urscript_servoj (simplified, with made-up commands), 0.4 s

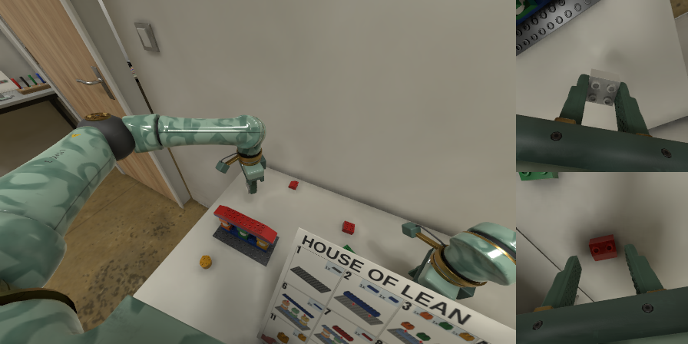R joints 101 66 -117 124 -129 81 -19, 391 -297 807, 0 0 -100, 84 -54 0, 52. L joints 92 37 -92 98 113 -100 41, 516 167 860, 1 0 -100, 78 63 1, 31. Torso joints 265. Base. Camera 174 26 1302, 66 23 -71, 32 -95 0
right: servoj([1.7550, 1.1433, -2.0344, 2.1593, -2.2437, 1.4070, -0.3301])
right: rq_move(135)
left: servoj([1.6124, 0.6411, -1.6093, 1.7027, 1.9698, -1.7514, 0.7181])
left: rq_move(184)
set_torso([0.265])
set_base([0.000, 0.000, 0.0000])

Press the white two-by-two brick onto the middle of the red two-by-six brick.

right: servoj([1.7554, 1.1434, -2.0343, 2.1604, -2.2445, 1.4075, -0.3292])
left: servoj([1.6658, 0.6696, -1.5902, 1.9871, 2.0634, -1.8528, 0.5053])
left: rq_move(252)
set_base([0.000, 0.000, -0.0002])
